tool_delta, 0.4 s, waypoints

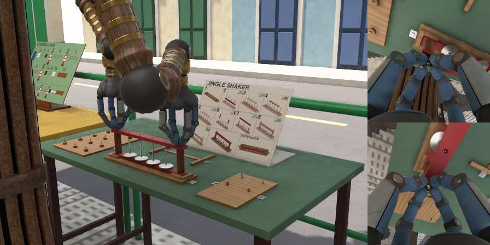R -20 387 1330, 0 100 0, 89 0 45, 14, tips 0 -17 178, 16 0 179, 0 16 179, -17 0 179. L -263 386 1553, 0 100 0, 90 0 45, 14, tips 0 16 179, 16 0 179, 0 -17 179, -17 0 179. Base. Camera 520, 0 24 97, 100 2 0

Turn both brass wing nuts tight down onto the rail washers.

R500500494500500494498t500501500i500500500m499499500r500500500 L500500494500500494498t500499499i500500500m501502499r501500500 B500500500
